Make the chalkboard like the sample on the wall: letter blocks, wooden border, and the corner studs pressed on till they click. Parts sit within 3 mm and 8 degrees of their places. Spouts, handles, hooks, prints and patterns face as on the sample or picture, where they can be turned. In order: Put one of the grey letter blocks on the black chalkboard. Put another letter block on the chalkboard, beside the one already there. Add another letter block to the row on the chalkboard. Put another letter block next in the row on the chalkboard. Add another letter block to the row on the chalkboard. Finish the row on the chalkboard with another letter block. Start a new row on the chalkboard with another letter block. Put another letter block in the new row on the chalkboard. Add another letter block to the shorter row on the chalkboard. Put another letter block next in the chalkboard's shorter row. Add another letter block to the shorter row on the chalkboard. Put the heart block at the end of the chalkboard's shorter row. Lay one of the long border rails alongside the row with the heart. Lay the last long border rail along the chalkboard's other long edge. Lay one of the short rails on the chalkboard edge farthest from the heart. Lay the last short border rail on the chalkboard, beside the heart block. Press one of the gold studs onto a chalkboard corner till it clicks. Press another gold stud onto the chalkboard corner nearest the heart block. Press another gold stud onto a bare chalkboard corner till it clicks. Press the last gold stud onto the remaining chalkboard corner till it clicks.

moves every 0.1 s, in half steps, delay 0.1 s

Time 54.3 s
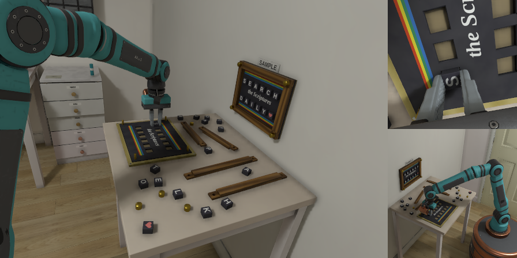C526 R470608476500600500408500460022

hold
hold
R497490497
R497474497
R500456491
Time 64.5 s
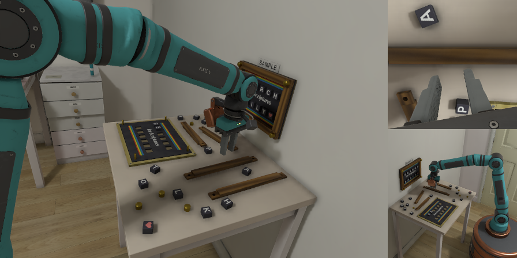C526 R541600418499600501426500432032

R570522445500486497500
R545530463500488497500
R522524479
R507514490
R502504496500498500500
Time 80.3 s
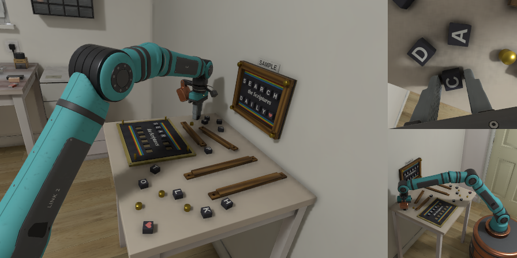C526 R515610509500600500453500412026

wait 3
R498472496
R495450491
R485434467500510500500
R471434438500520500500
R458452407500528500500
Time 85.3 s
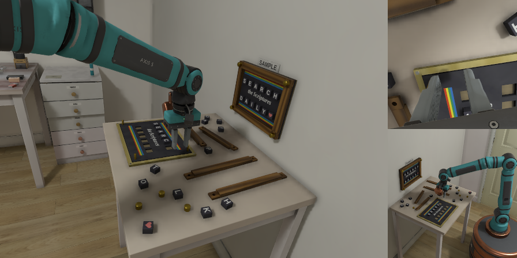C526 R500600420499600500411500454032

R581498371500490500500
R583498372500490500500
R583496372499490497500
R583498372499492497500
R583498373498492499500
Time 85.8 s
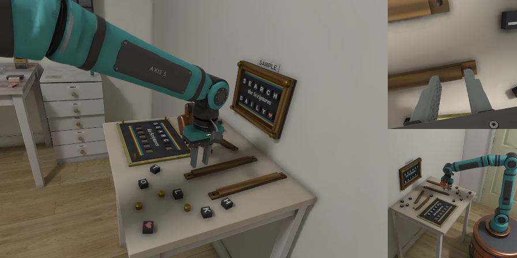C526 R517600396499600501414500448032

R582498374498490499500
R576504382498490499500
R566512397498490499500
R548524424498492499500
R532532449498494499500
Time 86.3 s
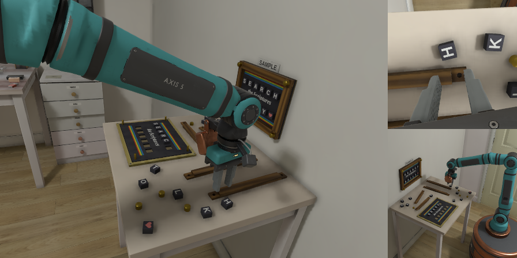C526 R531601374499600501418500443032

R517526473
R507516487
hold
hold
hold
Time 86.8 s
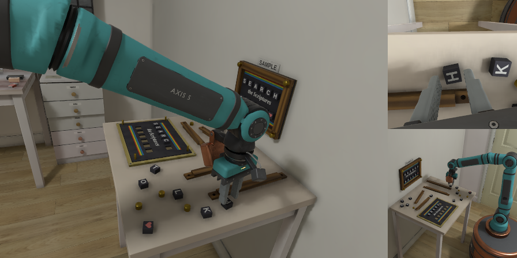C526 R534605369500600500419500441032

hold
R497512500
R497522500
R497526500
R498518499
R498508499
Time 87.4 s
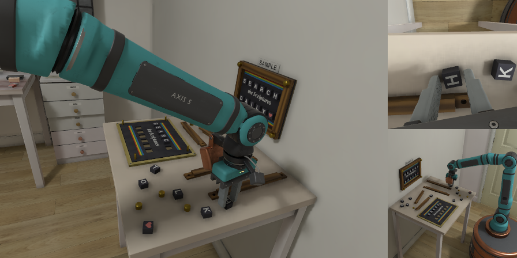C526 R534609369500600500419500441032

hold
hold
R498498499500500500468
hold
hold
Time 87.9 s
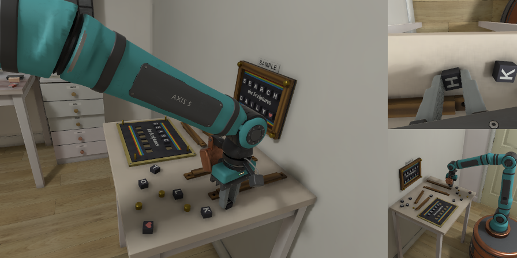C526 R534609369500600500419500441024

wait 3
R499474502
R495450506
R479434529501502498500
R457436556501506498500
R435454586500508500500
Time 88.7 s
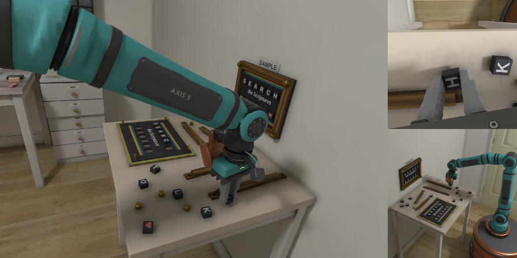C526 R534604370500600500419500442022

R421472608500510500500
R414484621502510501500
R411492626502510501500
R410496628502510501500
R408498627502510501500
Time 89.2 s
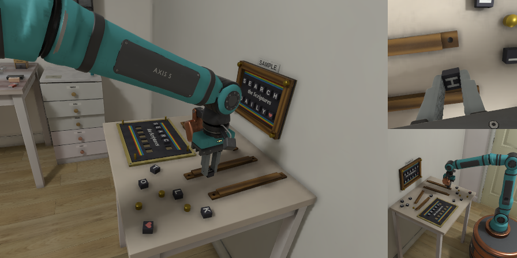C526 R520598390500600499415500447022

R408500627502510501500
R409498625502510501500
R409498626502512501500
R410500624502512501500
R415502616502512501500
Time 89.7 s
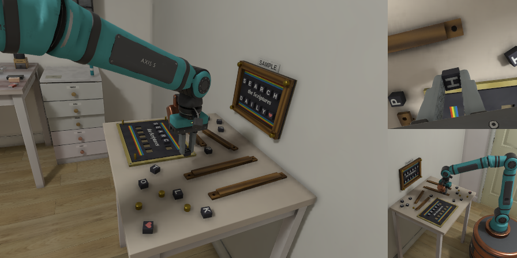C526 R503598415500600499412500453022

R425508601502510501500
R445520575502508501500
R464530547502506501500
R481528522
hold
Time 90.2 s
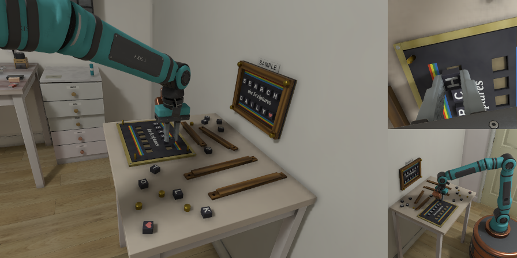C526 R490601433500600500409500459022

R497506503500502500500
hold
hold
hold
R499510497
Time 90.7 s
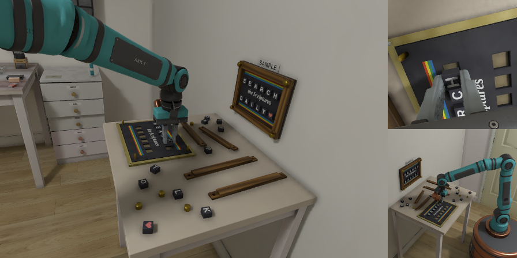C526 R489603435500600500408500460022

R499522497
R499534497
R499534497
R499524497
R499516497
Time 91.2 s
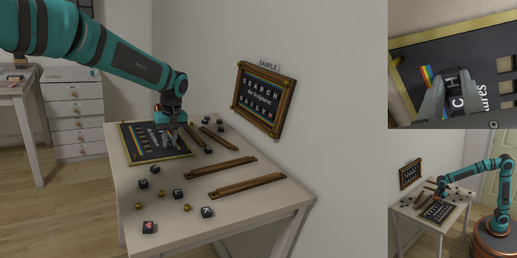C526 R489608434500600500408500460022

hold
hold
R499502497
R499496497500500500510
hold
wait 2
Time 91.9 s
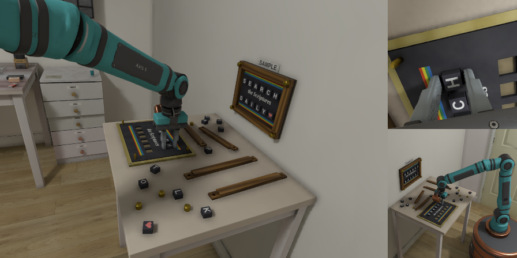C526 R489608434500600500408500460032

R498492499
R498474499
R502456505
R514450528500504500500
R530458557500508500500
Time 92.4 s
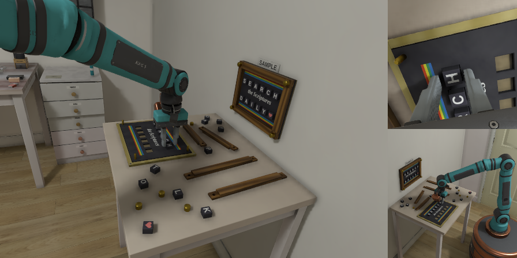C526 R489605435500600500408500460032

R545472587500512500500
R556482608500514500500
R560488619500514500500
R562494624503514499500
R563496627503514499500
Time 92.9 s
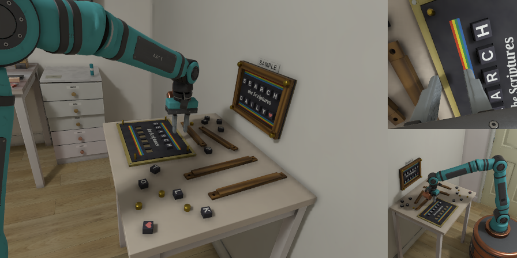C526 R498600453500600499406500467032

R564498625503514499500
R565496625500514500500
R565498625500514500500
R565498626500514500500
R563498625500514498500
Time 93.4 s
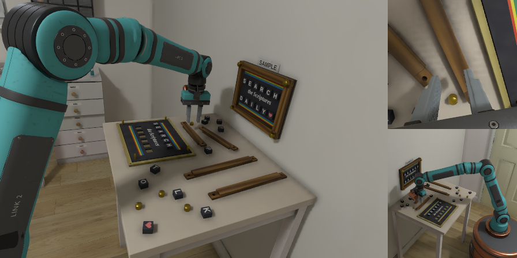C526 R511600478500600499403499476032

R563496625502514499500
R564498624502514498500
R560504613502514500500
R552512600500514500500
R538524572500512500500
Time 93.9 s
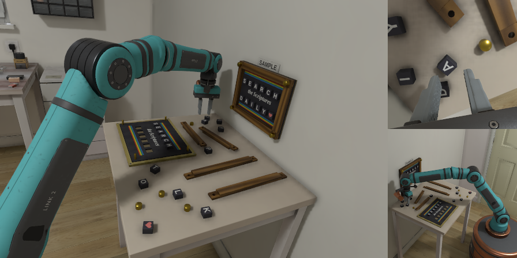C526 R524600502500600500401500486032

R524530546500510498500
R512524521
hold
hold
hold
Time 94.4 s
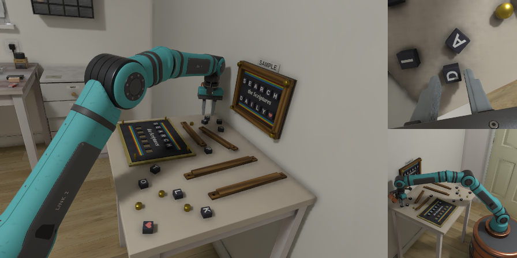C526 R528605510500600500400500491032

hold
R498512498
R498524498
R498526498
R500518498
R500506498
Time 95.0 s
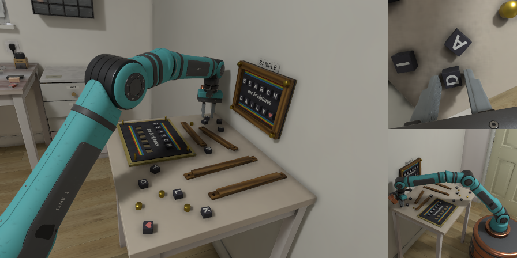C526 R528609510500600500400500491032

hold
hold
R498498498502500500468
hold
R498496498
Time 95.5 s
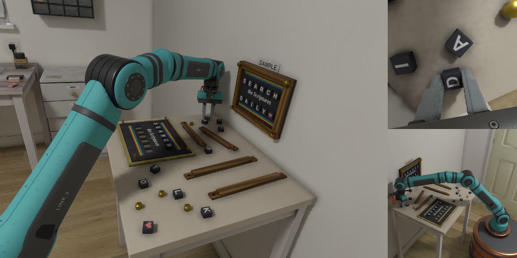C526 R528610510500600500400500491022

hold
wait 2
R496472498
R492448495
R469434483500496500500
R441436467500492500500
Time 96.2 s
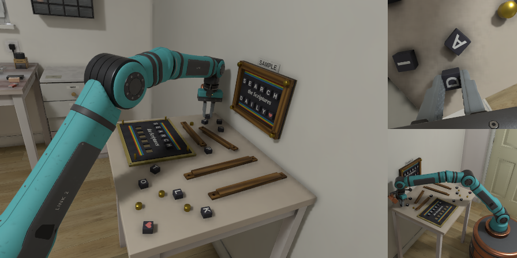C526 R527606510500600500400500491022

R410452450500488500500
R390468438500488500500
R379482433500486500500
R374492430500486500500
R374496428500486500500
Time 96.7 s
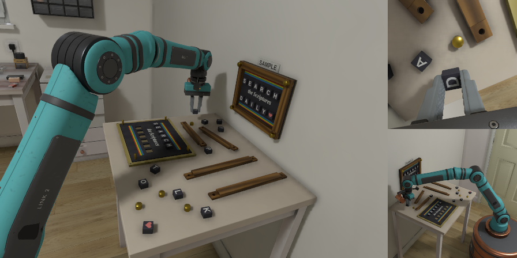C526 R510599500501600500401501484022

R372496429500486502500
R374496428500486502500
R374496430500486502500
R375496429500486500500
R373496430500486500500
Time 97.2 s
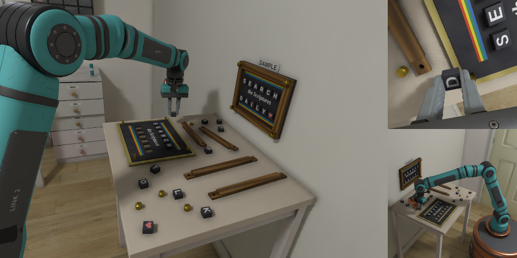C526 R485599487500600500403500474022

R374496430500486500500
R375498429499486502500
R385502434499486502500
R399506442499488502500
R424518458500488500500
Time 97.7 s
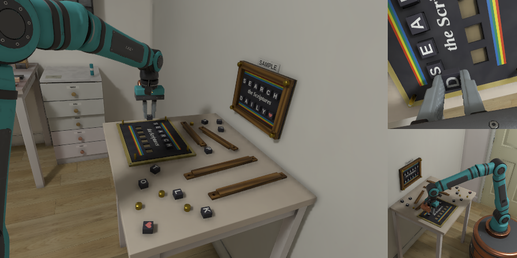C526 R462599474500600500406500465022

R451528472500490500500
R474526485
hold
hold
hold
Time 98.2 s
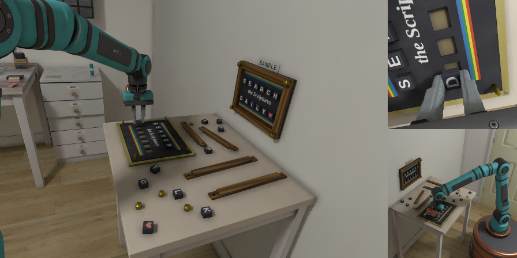C526 R454603469500600500408500460022

R499498497
hold
R499504497
R499516497
R499528497
R499536497
R499532497
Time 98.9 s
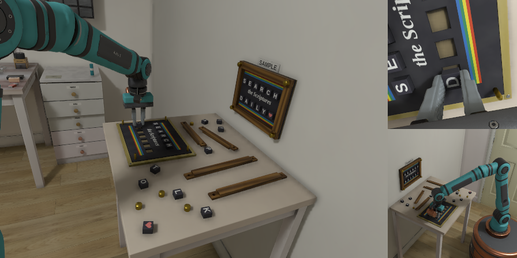C526 R454606469500600500408500460022

hold
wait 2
R498502499
R499498497500500500510
R499496497
hold
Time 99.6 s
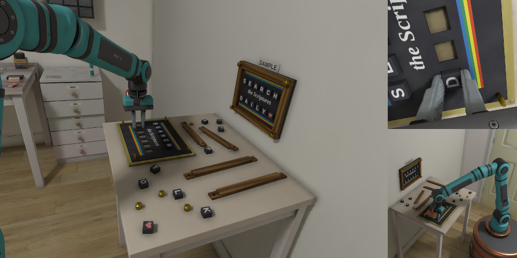C526 R454609469500600500408500460032

hold
R498492499
R500474500
R506456502
R530450511500494500500
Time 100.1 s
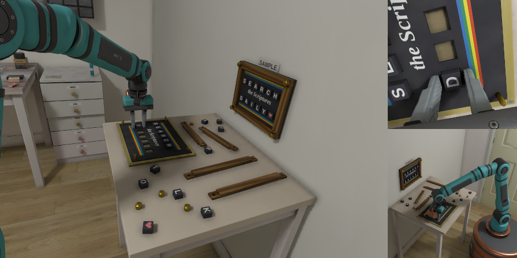C526 R454608469500600500408500460032

R562458523500490500500
R595472537500486500500
R617482547500484500500
R630486552500484500500
R634492555500484500500
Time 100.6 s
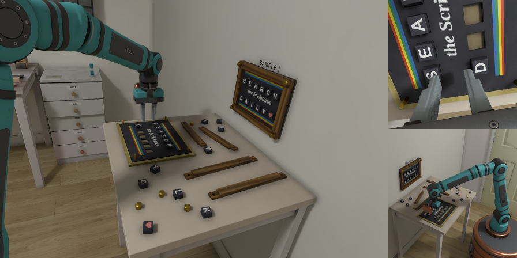C526 R466601474500600500411500455032

R636496555500484500500
R637498555501484498500
R638498554501484498500
R638496555501484498500
R637496554501484498500
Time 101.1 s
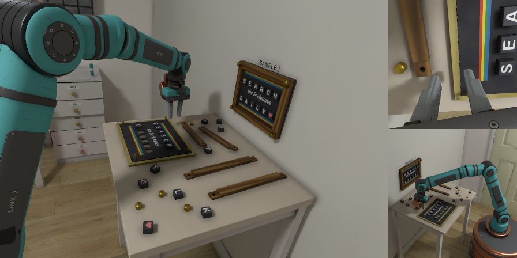C526 R492600485499600500416500445032

R635498554501484498500
R625504548500484497500
R610512543498486499500
R579524532500486500500
R550530521500488500500
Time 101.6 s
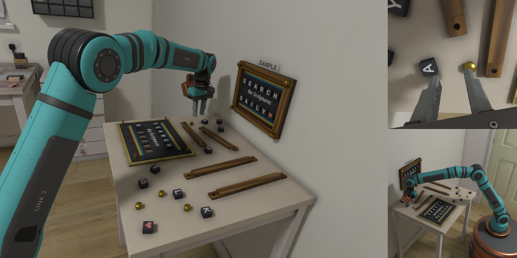C526 R516600495500600500422500437032

R525524508
hold
hold
R499500499501500499500
hold
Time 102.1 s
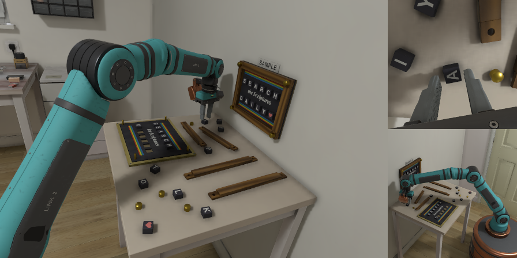C526 R524605498500600500426499433032

R499498499
hold
R499504499
R499516499500502500500
R499524499
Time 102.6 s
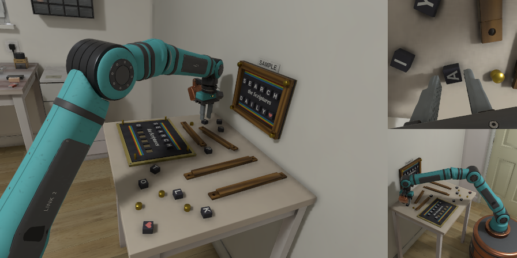C526 R524606498500600500426500433032

R499520499
R499512499
hold
hold
hold
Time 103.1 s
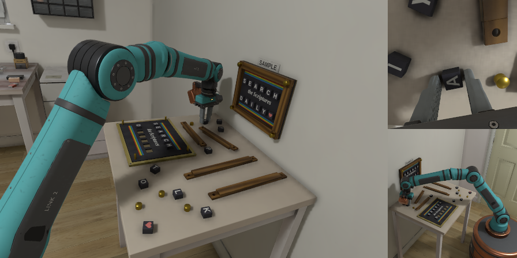C526 R524609499500600500426500433032

R500496497500500500468
hold
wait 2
R497496497
hold
hold
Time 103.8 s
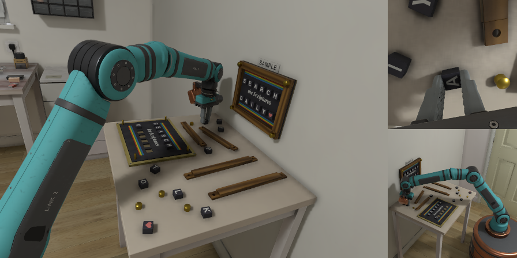C526 R525610498500600500426500433022

R499496499
R499492499
R497472497
R491450495
R469436480500506500500
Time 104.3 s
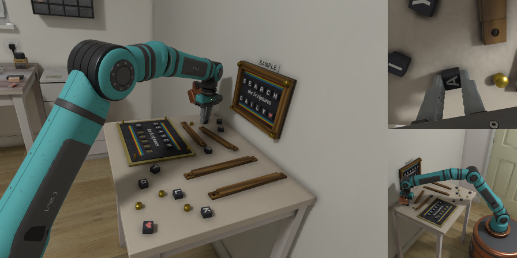C526 R524608498500600500426500433022

R440436465500510500500
R408452447500514500500
R386466434501514498500
R374482427500514500500
R369492424500516500500
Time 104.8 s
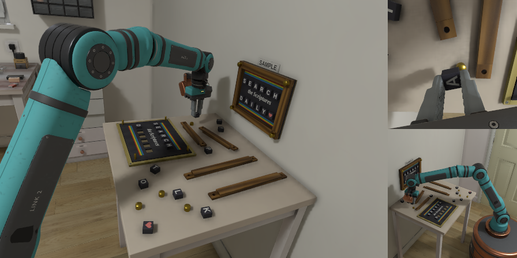C526 R511599491500600500421500439022

R369496425500516500500
R368498426500516500500
R369496426502516501500
R368496424501514503500
R369496423499514502500
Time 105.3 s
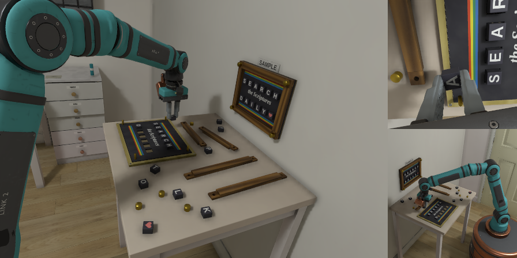C526 R485598477501600500415501447022

R371498424499514502500
R381500430500516500500
R394506439500516500500
R422518454500514500500
R448530470499512502500
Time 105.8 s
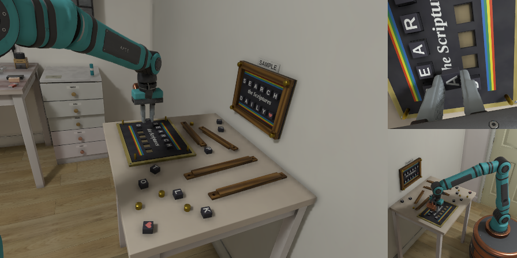C526 R462599463501600500410501456022

R474528485
R488516492
hold
hold
hold
R498510499
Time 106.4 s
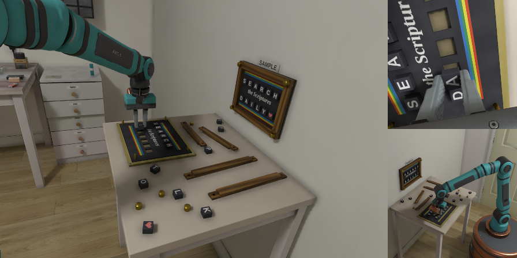C526 R457603461500600500408500460022

R498522499
R498534499
R499536497
R499526497
hold
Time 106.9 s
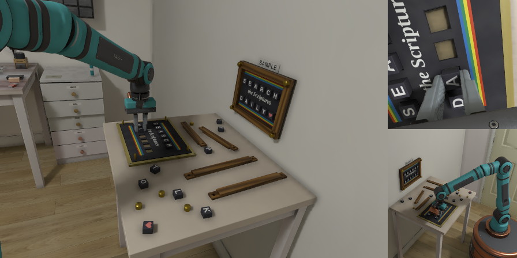C526 R457608461500600499408500460022

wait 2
R498502499
R498496499501500498510
hold
R499494497
hold
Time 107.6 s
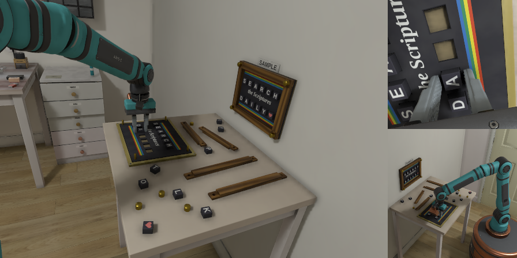C526 R457609461500600500408500460032

R499490497
R501474498
R505456502
R531450514503504497500
R561458529502510495500
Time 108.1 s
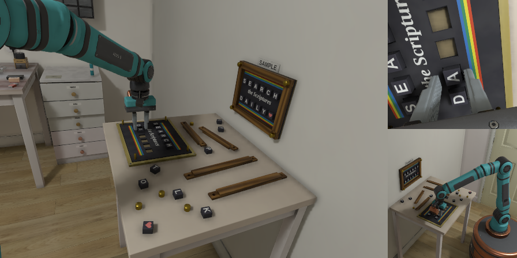C526 R458605461500600500408500460032

R597472547503514493500
R621482557504516491500
R634490563504516491500
R638492564504516489500
R640496565504516489500
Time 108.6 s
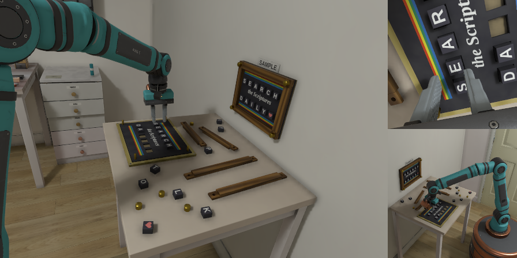C526 R478600471505600502405505469032

R641496566504516489500
R641498567503516488500
R641496568503518488500
R640498566503518488500
R641496566503518488500
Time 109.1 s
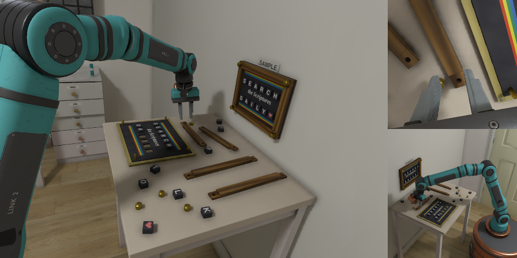C526 R505600484512599503403512480032

R640496566502516488500
R639498564502516488500
R629504560502516488500
R612510553502516486500
R582520539501514488500
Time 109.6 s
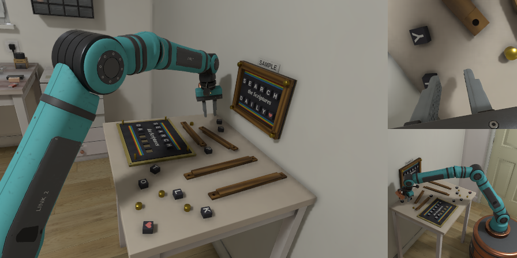C526 R532600497519598502402519491032

R552526524501512490500
R525520512
R510512502
hold
hold
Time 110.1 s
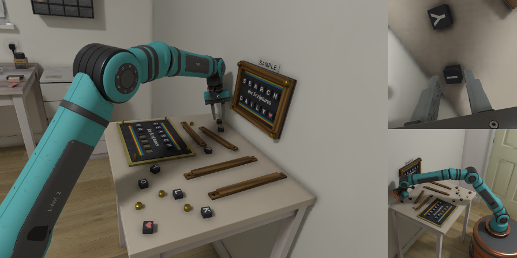C526 R541605501524597501403524497032

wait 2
R502510500
R504522500
R506524500
R504518498
hold
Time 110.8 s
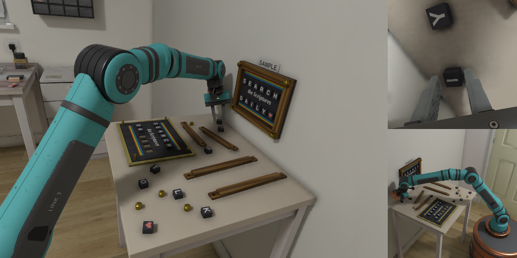C526 R542608501524597501403524497032

hold
R498498498
R498498498500498500468
hold
hold
